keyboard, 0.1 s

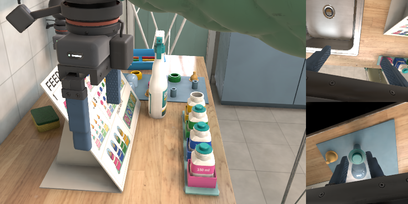R -309 441 1102, 0 100 0, 15 0 99, 39. L -68 223 369, 0 100 0, 20 0 98, 110. Base. Camera 1430, 1 48 88, 100 -2 0

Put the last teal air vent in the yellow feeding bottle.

R> x23
